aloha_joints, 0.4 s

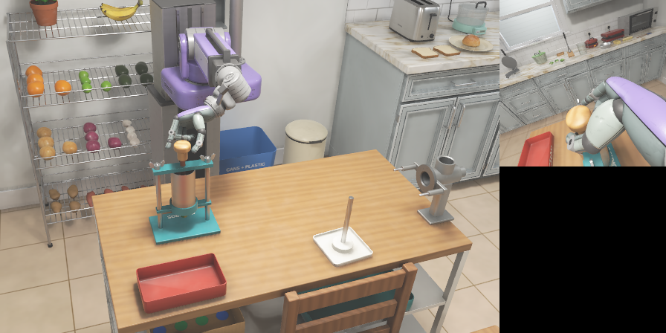R joints 13 97 45 -57 -75 138, 625 -306 279, 64 -48 -60, -61 -79 -1, 34, tips 15 12 122, 15 84 123, 7 37 87, -9 32 78, -18 32 70. Torso joints 701. Base. Camera 1796 -728 1039, -73 40 -55, 45 89 5
[0.225, 1.701, 0.045, -0.994, -1.303, 2.407, 0.36, 0.015, 0.012, 0.122, 0.015, 0.084, 0.123, 0.007, 0.037, 0.087, -0.009, 0.032, 0.078, -0.018, 0.032, 0.070, 0.701, 0.000, 0.000, 0.000]

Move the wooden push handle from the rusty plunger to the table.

[0.225, 1.701, 0.045, -0.994, -1.303, 2.407, 0.27, 0.015, 0.017, 0.122, 0.015, 0.076, 0.123, 0.006, 0.036, 0.087, -0.009, 0.032, 0.078, -0.018, 0.032, 0.072, 0.701, 0.000, 0.000, 0.000]
